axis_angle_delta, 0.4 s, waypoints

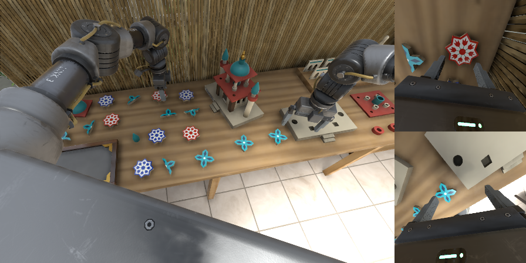R 601 -241 87, 0 0 -100, 5 -100 0, 110. L 655 353 33, 0 0 -100, 94 34 0, 69. Base. Head 17 57. Camera 117 21 645, 51 16 -84, 30 -96 0

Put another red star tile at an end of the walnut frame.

left position: -0.1 0.0 -1.2; rotation: 0.04 -0.06 -1.00 0.5
base: 0.0 0.0 0.0
head: 0.0 -0.1
